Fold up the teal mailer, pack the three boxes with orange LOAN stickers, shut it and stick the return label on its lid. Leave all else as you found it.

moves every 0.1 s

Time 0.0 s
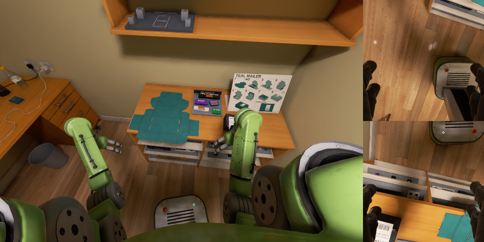C556 R562671320500600500401500484126t518426647i518574647m482574647r482426647e547633249 L395682317500600500599500516126t518574647i518426647m482426647r482574647e436640255

R500500499 L500499499
hold
hold
hold
R501499499
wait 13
R500500501 L502499501500502500500t500499500i500501500m500501500r500499500
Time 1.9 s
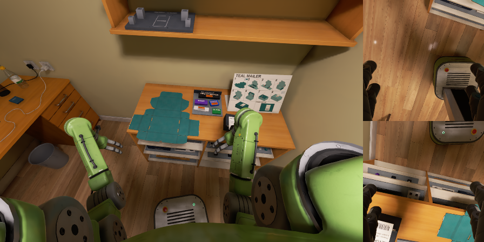C556 R562670320500600500401500484126t518426647i518574647m482574647r482426647e547633249 L395682317500600500599500516126t518574647i518426647m482426647r482574647e436640255

R496499510501500500500t500506500i500494500m500494500r500506500 L506497508501513500500t500494500i500506500m500506500r500494500
R493497521502500500500t500512500i500489500m500489500r500511500e503497516 L510494516502526501500t500488500i500512500m500512500r500488500
R492496526i500489500m500489500r500511500e503494520 L512493521502531501500t500488500i500512500m500512500r500488500
R492497527502500501500t500509499i500489499m500489499r500511499e503494521 L512492522502532501500t500491500i500511500m500511500r500489500
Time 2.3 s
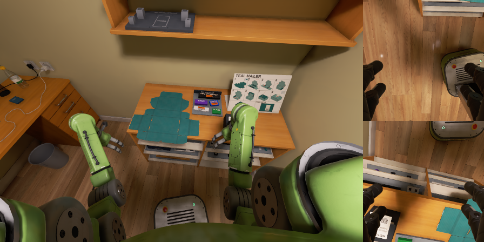C556 R559670328500600501401500484111t518437647i518564647m482564647r482436647e548631255 L399680324499600502599501484111t518563647i518437647m482437647r482563647e436640259

R492497526503500501500t500506500i500489500m500489500r500511500 L511492521502532501500t500494500i500511500m500511500r500489500
R492496525t500505500i500489500m500489500r500511500 L511492520502531501500t500495500i500511500m500511500r500489500
R492496525502500500500t500506500i500488500m500488500r500512500 L512492519501531501500t500495500i500511500m500511500r500489500
R492496525503500500500t500507500i500489499m500489499r500511499 L512492520502532502500t500494500i500511498m500511498r500489498
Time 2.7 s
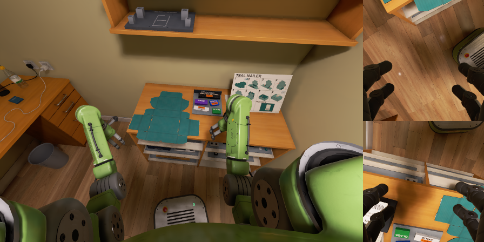C556 R555668340500600504401500484091t518444647i518551647m482551647r482449647e549630265 L404677333499600504580503440091t518556647i518449647m482449647r482551647e436638264

R492496525503500501500t500508500i500489494m500489494r500511494 L512492521502532502500t500493500i500511494m500511494r500489494
R493496526t500508500i500488488m500488488r500512488 L511492520501531502500t500492500i500512489m500512489r500488489
R492496526502500500500t500508498i500487485m500487485r500513485 L511493520501531502500t500491498i500513486m500513486r500487486
R492496525503500500500t500509495i500489489m500489489r500511489 L512493521502532502500t500491494i500511489m500511489r500489489
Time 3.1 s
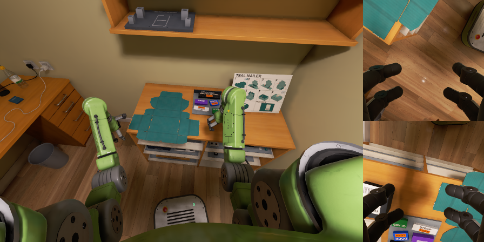C556 R551667352499600506401500484065t518454646i518535636m482535636r482465636e549630275 L408674343498600507543507410066t518547647i518465637m482465637r482535637e436637270

R492496525t500509491i500489494m500489494r500511494 L512492520502532502500t500491491i500510494m500510494r500490494
R492496525503500501500t500510488i500492498m500492498r500508498 L512492520502531503500t500491488i500508498m500508498r500492498
R492496525t500511489i500495500m500495500r500505500 L511492520502531503500t500488489
R492497525502500500500t500510493i500497500m500497500r500503500 L511492520501532503500t500490493
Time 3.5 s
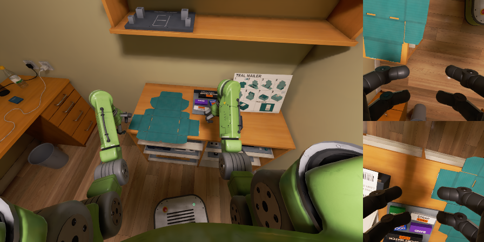C556 R548666362498600509401500484044t518465636i518525630m482525630r482475630e548628284 L413671351498600509502509400045t518536636i518475631m482475631r482525631e437635276

R492496526503500500500t500508496 L511492520501532504500t500492497
R492496526t500498502 L512492520502531504500t500503502i500502500m500502500r500498500
R492496525503500501500t500502498i500493497m500493497r500507497 L512492520502531504500t500498498i500507497m500507497r500493497
R492496525t500503499i500499500m500499500r500501500 L512492520501532504500t500497499i500501500m500501500r500499500
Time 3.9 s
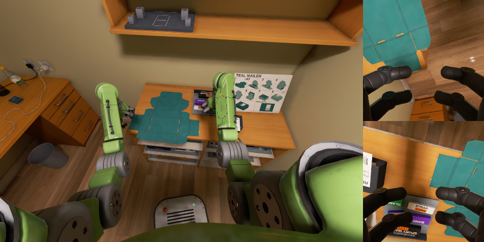C556 R544664375498599512401500484035t518471632i518522630m482522630r482478630e547626293 L418668361498599512450510414035t518529632i518478630m482478630r482522630e438632283

R492496525503500500500i500497499m500497499r500503499 L511492519501532504500t500494497i500503499m500503499r500497499
R492496525t500504500i500503501m500503501r500497501 L511492520501531504500t500496500i500497501m500497501r500504501
R492496525502500500500 L512492520501531505500i500497501m500497501r500503501
R492496525503500501500 L511492520502531505500
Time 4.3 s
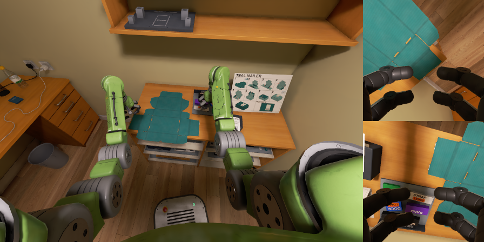C556 R540663387498599514401500484028t518477630i518522630m482522630r482478630e545622303 L423665371497599514416505447029t518523630i518479630m482479630r482522630e439627290

R492496525 L512492520502531505500
R492496523502500500500 L511492518502529505500
R495497514502500500500 L506494510501518503500
L502497502500507501500
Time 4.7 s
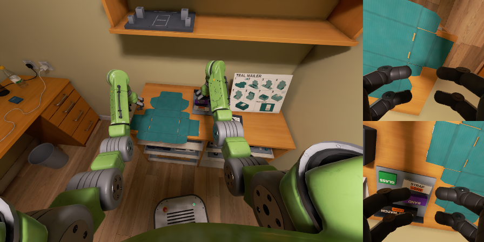C556 R537662396498599516401500484029t518477630i518522630m482522630r482478630e543617310 L427662378497598517402500482030t518523631i518477631m482477631r482523631e440623294

hold
hold
hold
hold
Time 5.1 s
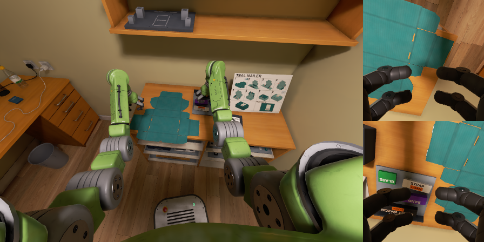C556 R537662396497598517401500484029t518477630i518523630m482523630r482477630e544617310 L427662379497599517401500485030t518523631i518477631m482477631r482523631e440623295

hold
R500499498 L500499498
hold
hold
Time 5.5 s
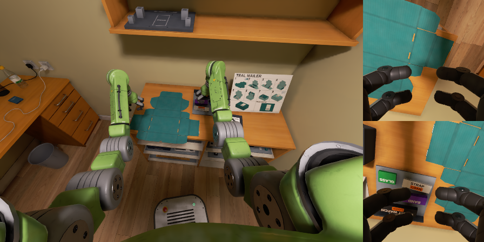C556 R537662396497598517401500484029t518477630i518523630m482523630r482477630e544618309 L427662378497599517401500484030t518523631i518477631m482477631r482523631e440623294

hold
hold
B501503498
B506510493
